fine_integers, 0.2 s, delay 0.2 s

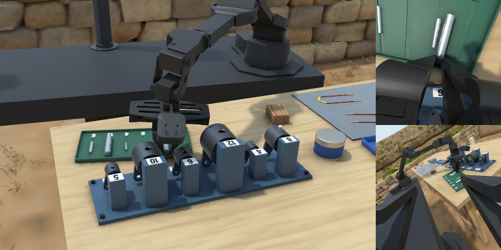R 262 -272 197, 36 93 -8, 91 -37 -20, 66. L 481 86 18, -15 -5 -99, 17 98 -7, 10. Camera 1215 -41 480, -86 20 -48, 22 97 1
26190,-27218,19688,-16009,-8818,-12869,6600,48138,8552,1759,-2586,-29786,926,991

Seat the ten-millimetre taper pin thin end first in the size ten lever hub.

26184,-27218,19686,-16010,-8788,-12857,6600,48272,8766,2811,-2519,-30004,909,0
